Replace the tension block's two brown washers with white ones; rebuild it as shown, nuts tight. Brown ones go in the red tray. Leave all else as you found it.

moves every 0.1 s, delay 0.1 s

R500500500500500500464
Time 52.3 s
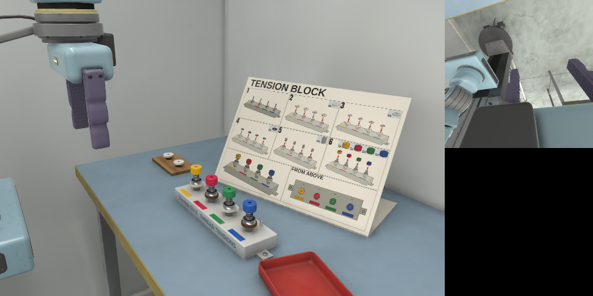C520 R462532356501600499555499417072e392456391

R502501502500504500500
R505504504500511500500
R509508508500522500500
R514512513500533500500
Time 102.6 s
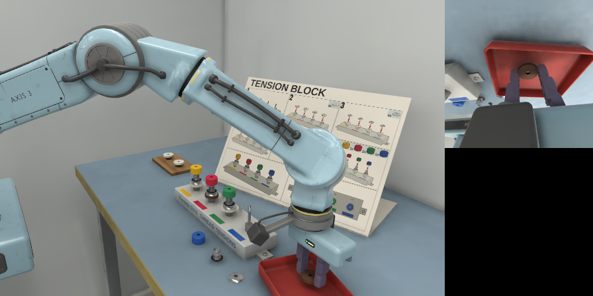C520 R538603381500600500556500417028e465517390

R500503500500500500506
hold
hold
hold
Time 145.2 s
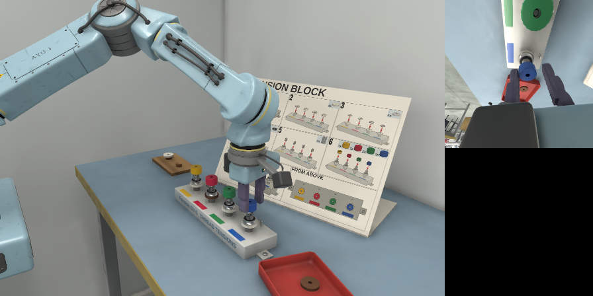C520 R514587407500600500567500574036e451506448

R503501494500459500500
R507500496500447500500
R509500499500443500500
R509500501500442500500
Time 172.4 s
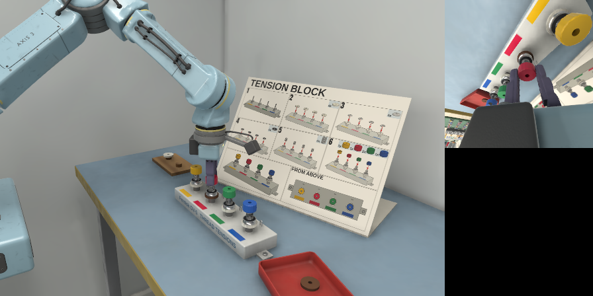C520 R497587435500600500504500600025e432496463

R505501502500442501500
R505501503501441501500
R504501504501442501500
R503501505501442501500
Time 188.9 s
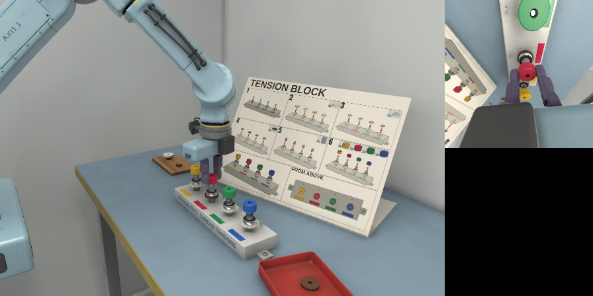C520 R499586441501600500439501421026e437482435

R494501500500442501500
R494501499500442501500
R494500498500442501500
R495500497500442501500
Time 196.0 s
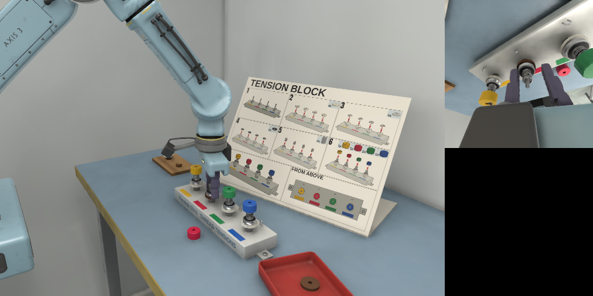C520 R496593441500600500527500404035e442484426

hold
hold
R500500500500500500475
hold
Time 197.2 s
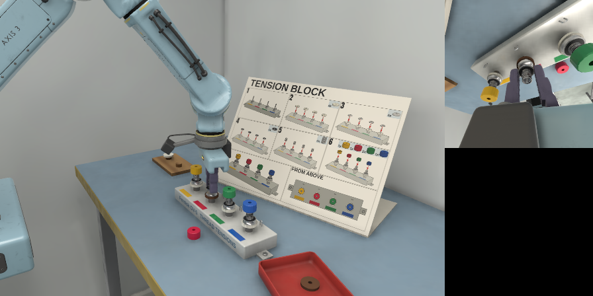C520 R496591441500600500526500404023e441483426

R500478500
R499479500500499500500
R495483497500497500500
R490489494500495500500
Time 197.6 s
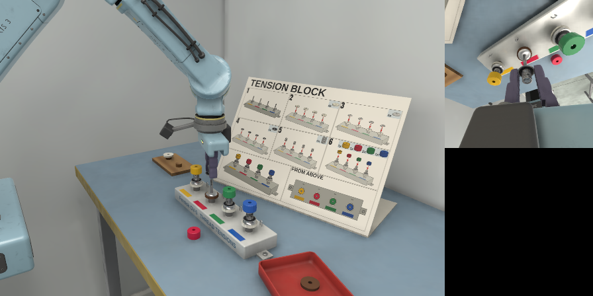C520 R496582441500600500527500404023e436479425

R483496489500491501500
R477502485500488501500
R473506482500486500500
R472509483500486500500
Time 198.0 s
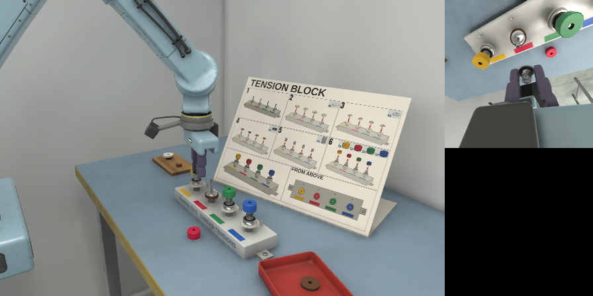C520 R487581436500600500541500409023e432474421

R477517487500489500500
R484525490500492500500
R492532494
R497534498500499500500
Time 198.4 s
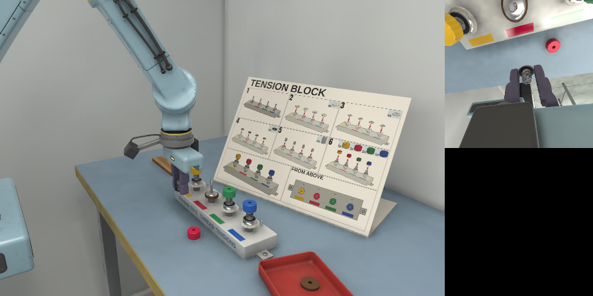C520 R479589430500600500555500416023e431473417

R499533500
R499529500
R500521500
R500514500
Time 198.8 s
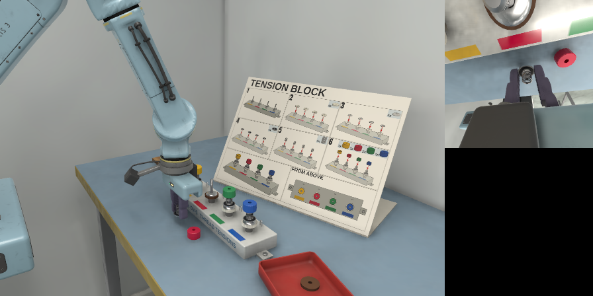C520 R478603430500600500555500416023e440480419

R500509500
R500508500500500500510
hold
R500501500500500500510
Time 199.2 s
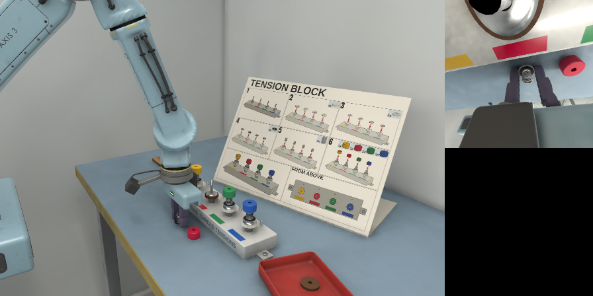C520 R478607430500600500555500416027e443483419

hold
hold
hold
R499493501
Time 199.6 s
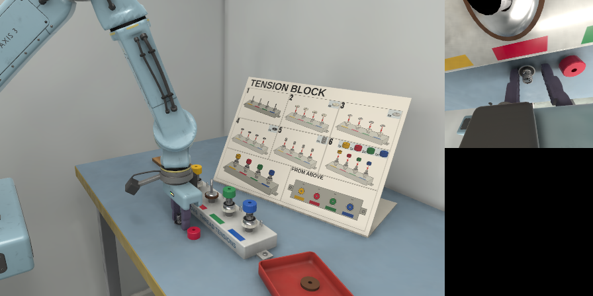C520 R478607430500600500555500416034e443484420

R499486503
R500475504500501500500
R504469505500504500500
R511472513500513500500
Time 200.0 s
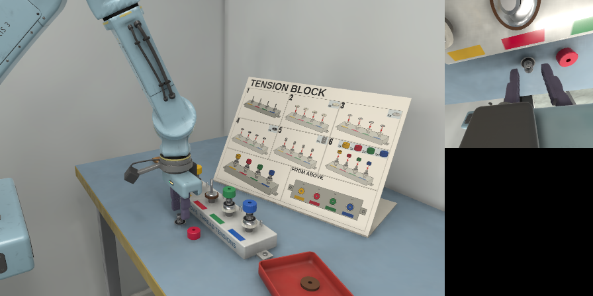C520 R478599431500600500554500416034e439480419

R519482521500520500500
R528491523499519500500
R533496520500514500500
R530502514500508500500
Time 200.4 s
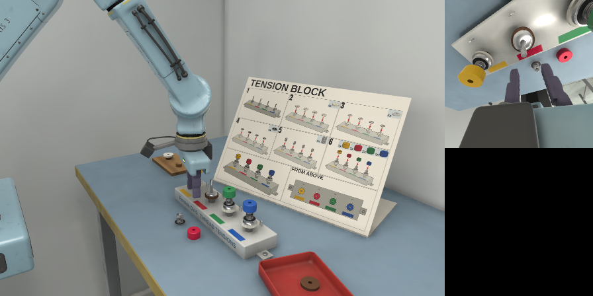C520 R488592439500600500531500405034e436478425

R523505507
R513506500
R505505497500500500492
R501503497
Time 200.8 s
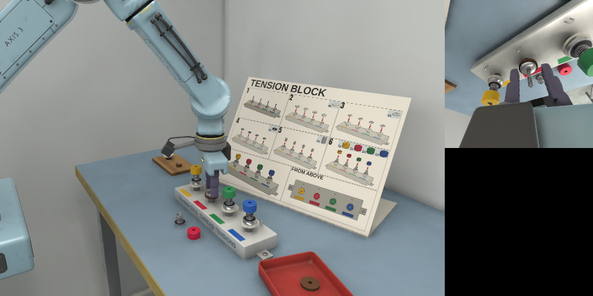C520 R496594442500600500526500404034e441484428

hold
hold
R499500500
R499501500
R500502499500500500474
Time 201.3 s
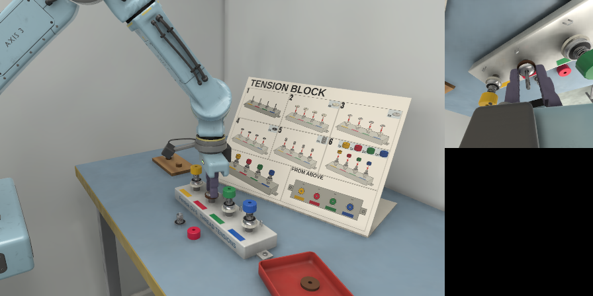C520 R496594441500600500526500404026e442484427

hold
hold
R500502500
hold
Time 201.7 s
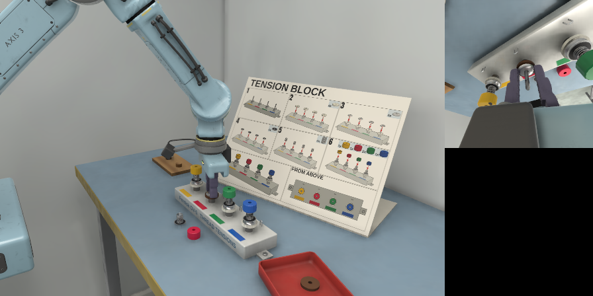C520 R496594441500600500526500404023e442484427

hold
R500494500
R500486500
R500480500
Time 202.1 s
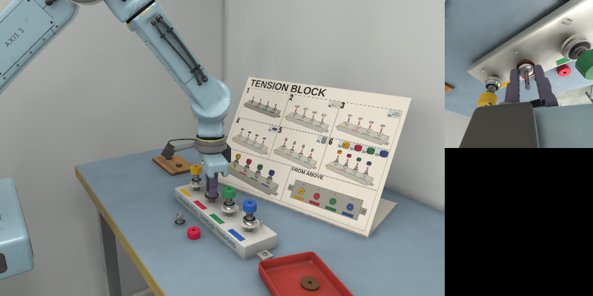C520 R496594441500600500526500404023e441484427

R500477500
R500476501
R497478501500498500500
R486485501500495500500
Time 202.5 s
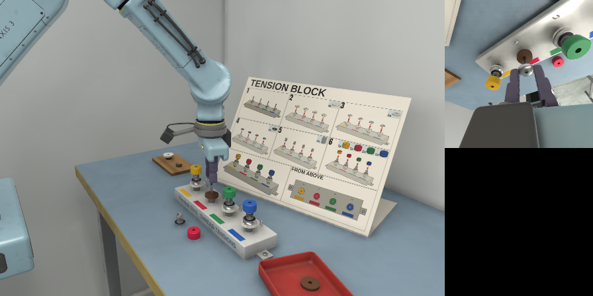C520 R496584441500600500526500404023e437479426

R473492501500491500500
R458500502500486500500
R450507503500482501500
R455519503500484501500
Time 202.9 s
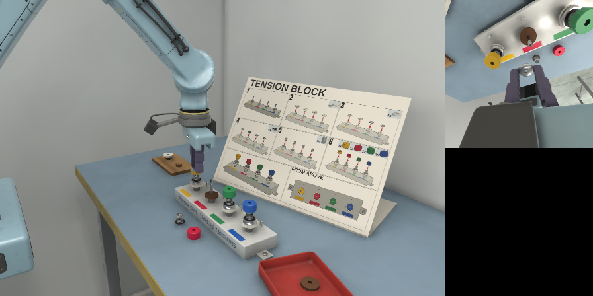C520 R485580442500600500539500408023e429473424

R468531501500489500500
R483543501500494500500
R494547500
R499539500
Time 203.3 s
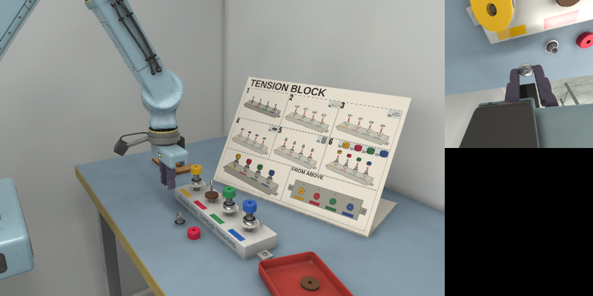C520 R470593442500600500555500416023e430474426

R500525500
R500514500
R500509500500500500511
R500504500
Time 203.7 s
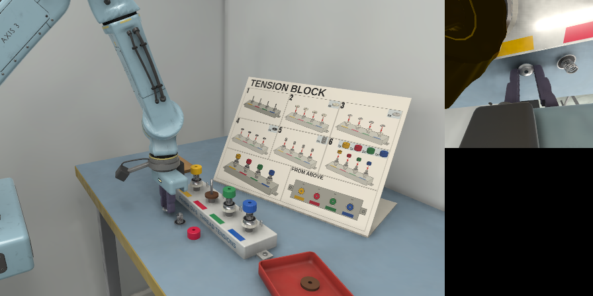C520 R470606442500600500555500416023e438481429

hold
hold
hold
hold
R499493501500500500506
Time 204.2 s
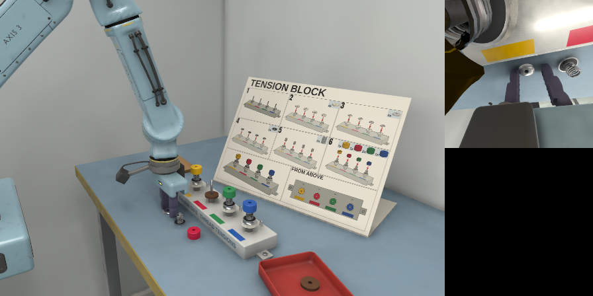C520 R470607442500600500555500416034e439482429

R499484502
R502474501500502500500
R509469499500505500500
R524475496500514500500
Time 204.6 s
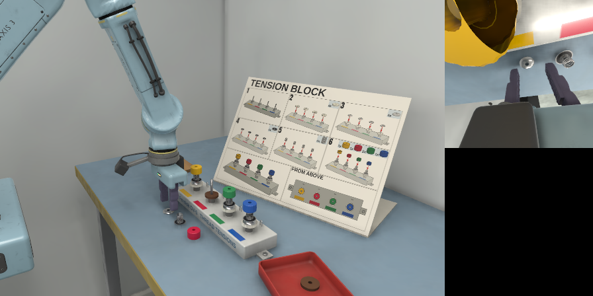C520 R470600443500600500554500416040e434478428

R538485494500521500500
R547494498500519500500
R547499502500513500500
R535505504500506500500
